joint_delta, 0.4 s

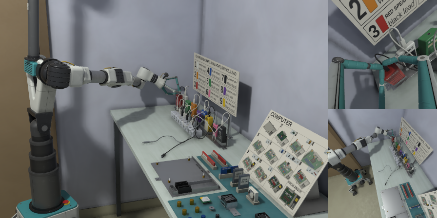R joints 85 -12 -116 26 39 -59 -107, 954 -32 111, 79 -40 -47, -57 -16 -81, 4, tips 0 -5 167, 13 -1 169, -7 2 166. Torso joints 292. Base. Camera -624 -1906 796, 58 76 -31, 80 -60 1

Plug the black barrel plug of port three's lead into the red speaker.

R477465471423529535483496t500505498i487501495m504500498 B500500500
